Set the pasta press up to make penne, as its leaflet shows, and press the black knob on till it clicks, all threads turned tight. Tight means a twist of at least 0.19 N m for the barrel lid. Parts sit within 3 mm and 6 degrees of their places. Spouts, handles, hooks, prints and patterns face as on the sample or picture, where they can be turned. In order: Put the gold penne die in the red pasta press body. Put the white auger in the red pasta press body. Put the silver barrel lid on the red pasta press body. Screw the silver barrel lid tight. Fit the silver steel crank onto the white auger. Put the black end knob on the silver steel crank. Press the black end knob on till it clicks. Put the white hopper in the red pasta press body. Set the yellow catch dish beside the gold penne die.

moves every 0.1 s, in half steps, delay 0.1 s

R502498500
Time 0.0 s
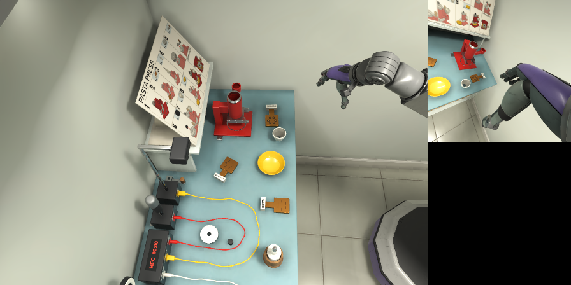C558 R574709413500600500451500587093t515490622i521603619m504605623r487605619l472601598e612670384

R502494500
R502484500e498486498
R504470500e500472500
R504458500e500460500
R502448500e498452500
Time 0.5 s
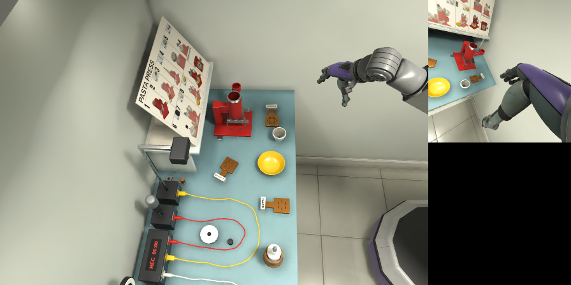C558 R574705413500600500451500587093t515490622i521603619m504605623r487605619l472601598e612667384

R502446500e498450500
R502452500e498456500
R504466502e498468498
R504464502e500466500
R502462500e500462500
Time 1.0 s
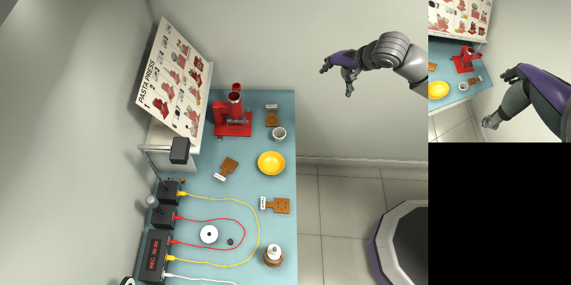C558 R574693413500600500451500587093t515490622i521603619m504605623r487605619l472601598e612655384

R502458500e498460498
R502456500e498458498
R504454500e500456498
R504454500e500456498
R502454500e498456498
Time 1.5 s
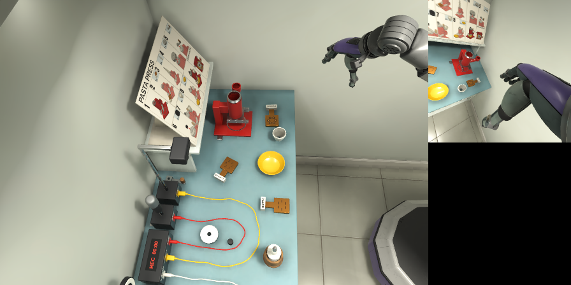C558 R574682413500600500451500587093t515490622i521603619m504605623r487605619l472601598e612644384

R502458500e498460500
R504466500e500468500
R504480502e500482500
hold
Re498498498
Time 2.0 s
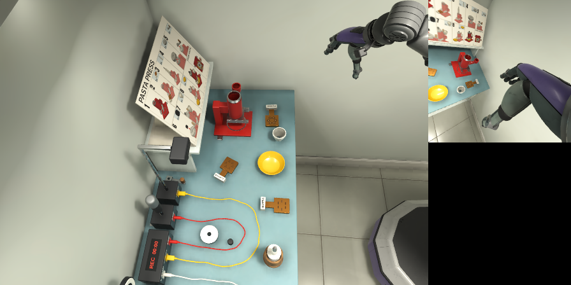C558 R574674413500600500451500587093t515490622i521603619m504605623r487605619l472601598e612635384

hold
hold
hold
hold
Ri501500500r500495501l500499500
Rm501500500r500474502l501486506
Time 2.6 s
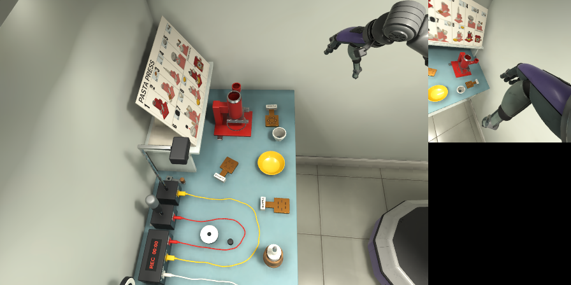C558 R574674413500600500451500587093t515490622i521603619m504605623r487605620l472601598e612635384

Ri502500500m502500500r501442488l504458504
Rm502500500r503437465l508440486
Rr504456462l508448469
Rr503482470l506472471
Rl503493484
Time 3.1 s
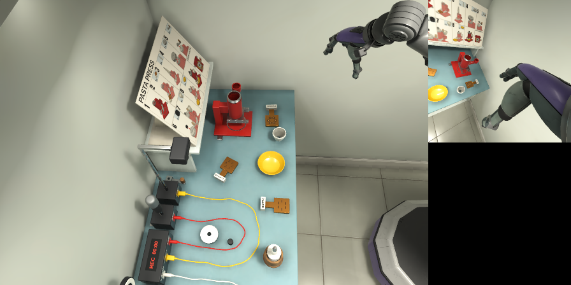C558 R574674413500600500451500587093t515490622i523603619m506605623r490534588l479537583e612635384

Rl502498495
Rr500499498l501499497 B501502500
Rr500500498l501499497 B505507500
Rr500500498l501500498 B511516500
R498500500l501500498 B517525500
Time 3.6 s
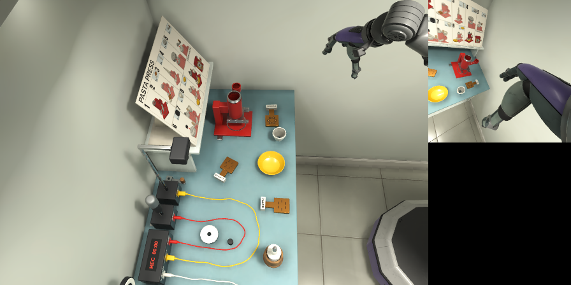C558 R573674413500600500451500587093t515490622i523603619m506605623r491531579l481532572e611635384

Rl501500499 B523534500
B528541500
B532546500
B534550500
B537554500
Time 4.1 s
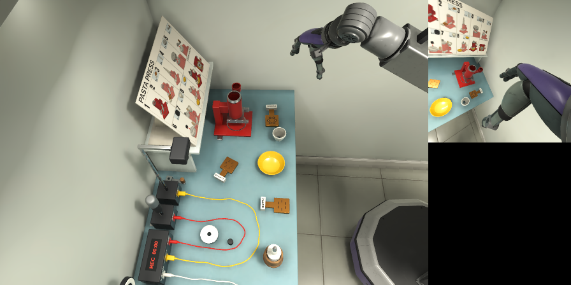C558 R547674415500600500451500587093t515490622i523603619m506605623r491532578l481532571e588635386

B538557500
B538557500
B537555499
B536552499
B533547500
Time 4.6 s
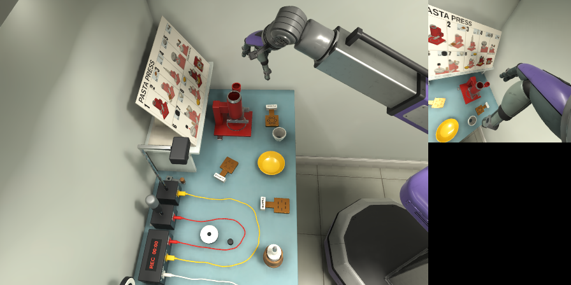C558 R511674419500600500451500587093t515490622i523603619m506605623r491532578l481532571e553635389

B529542500
B523535500
B518527500
B512518500
B507510500
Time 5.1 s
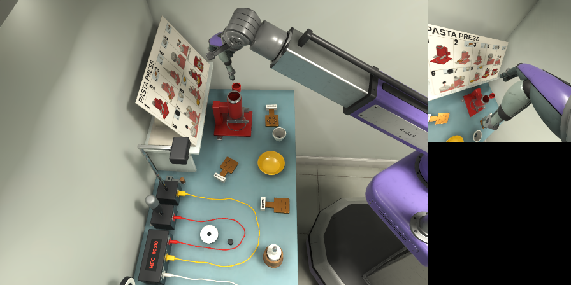C558 R489674421500600500451500587093t515490622i523603619m506605623r491532578l481532571e528635391

hold
hold
hold
hold
hold
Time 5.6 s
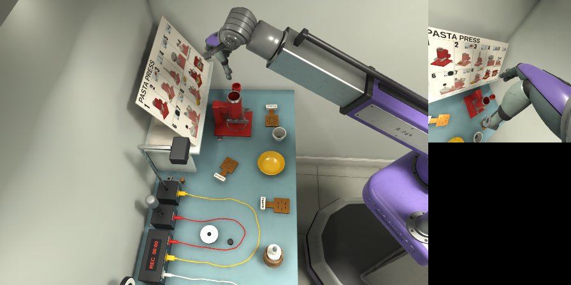C558 R486674421500600500451500587093t515490622i523603619m506605623r491532578l481532571e525635392

hold
hold
R513512507t500502500i500498501m500498500
R524530514t500506500i500495502m500494500
R539554524500498500500t500509500i500493502m500491500
R548570533500496500500t500510500i500491502m500490500
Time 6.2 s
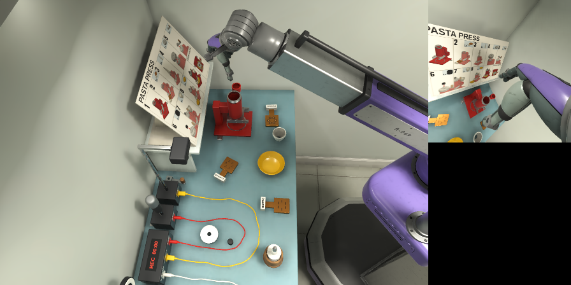C558 R488677422500600500451500587093t515492622i523601620m506603623r491532578l481532571e526638393

R556582538500494500500t500505500i500498500m501500500
R556588538500492500500t500517500i500492502m500490500r500499498l501500499
R556590536500488500500t500501500i500496501m500499500r500499500l501500500
R556590536500486500500t500501500m500496500
R556590536500482500500t500506500i500493501m500496500r500500499l501500500
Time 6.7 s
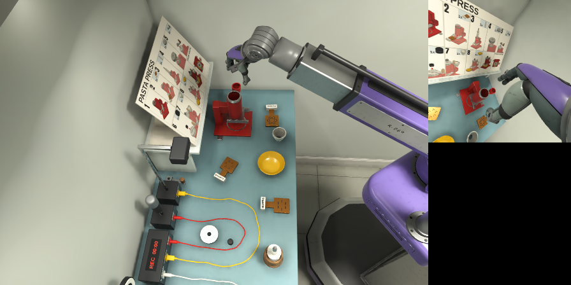C558 R500697430500600500447500585070t515507622i523592622m506592623r491531578l482532570e541657400

R552590537500480500500t501524497i499486501m500487499r500499496l501499497
R550592535500476500500t500499500i500501500m500499500r500501500l500500501
R550596533500472500500
R550594531500468502500r500501502l500501502
R548596533500466502500
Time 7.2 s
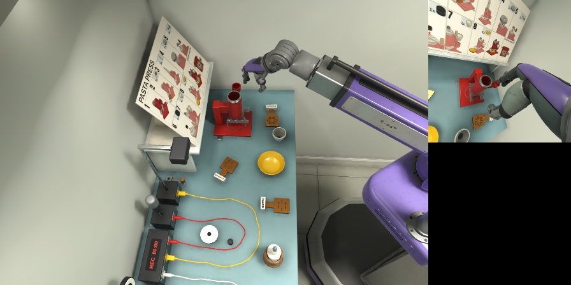C558 R514724441501600500430501571061t515511622i523587623m506588623r492531578l482532570e557679410

R542596532502466500500
R539600530502466500500
R535600528500468500500
R533602529500468500500
R531604529500468500500
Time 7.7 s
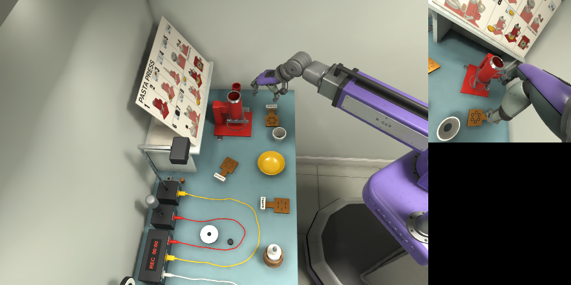C558 R524748448500600500412500548070t515506622i523590623m506590623r492532578l482532570e570701422

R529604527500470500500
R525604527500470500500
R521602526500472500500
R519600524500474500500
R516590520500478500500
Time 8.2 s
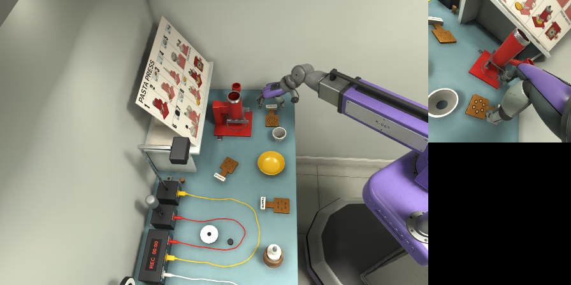C558 R531780456500600500402500520070t515506622i523590623m506590623r492532578l482532570e575724436

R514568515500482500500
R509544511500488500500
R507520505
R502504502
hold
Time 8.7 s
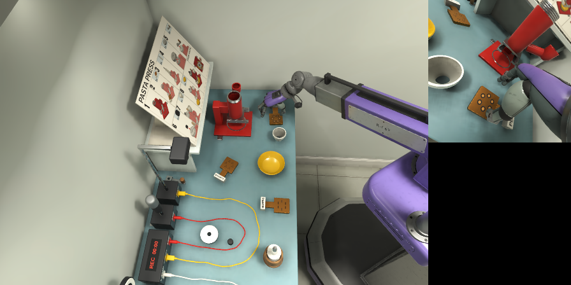C558 R534796460500600499400500506070t515506622i523590623m506590623r492532578l482532570e577738443

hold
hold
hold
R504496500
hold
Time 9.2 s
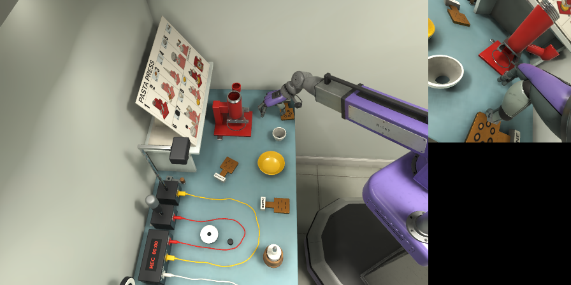C558 R534796460500600500400500506070t515506622i523590623m506590623r492532578l482532570e577738443

hold
hold
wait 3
R513494505500498500500
R525490509500496500500
R542488518500494500500
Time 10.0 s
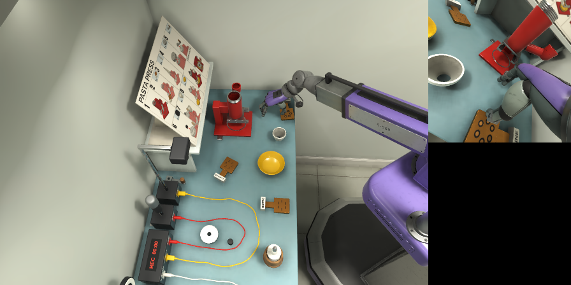C558 R535795460500600500400500505070t515506622i523590623m506590623r492532578l482532570e577738443

R557490524500492500500
R561496528500492500500
R559504526500492500500
R546508519
R529506511
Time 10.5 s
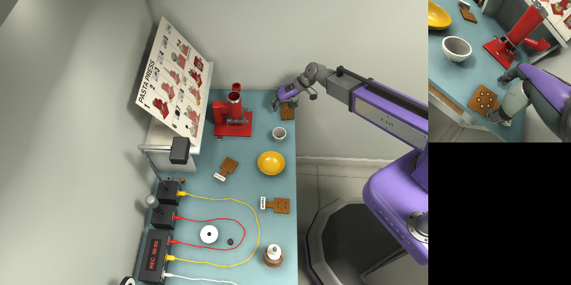C558 R548794466500600500400500499070t515506622i523590623m506590623r492532578l482532570e589737450

R515504504
R506500501
hold
R502498500
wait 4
R500512500502498500500
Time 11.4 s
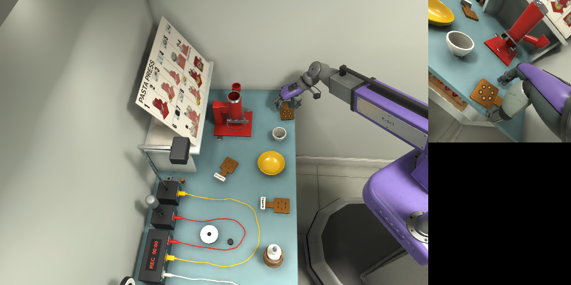C558 R552795468500600500400500498070t515506622i523590623m506590623r492532578l482532570e592738451

R498526500
R500532498
R502526498
R502514500
hold
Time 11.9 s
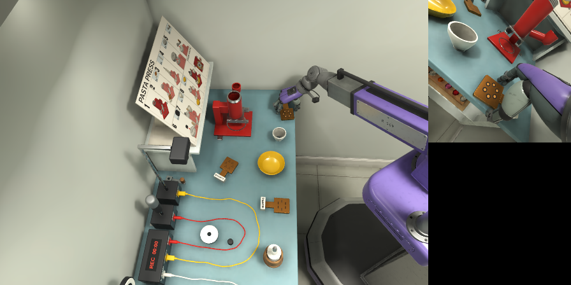C558 R552802467500600501400500497070t515506622i523590623m506590623r492532578l482532570e591743451

hold
R502502500t500503500i500499500m500498500
Rt500506500i500496500m500495500
Ri500495500
Ri500494500
Rt500498500i500494500m500495500
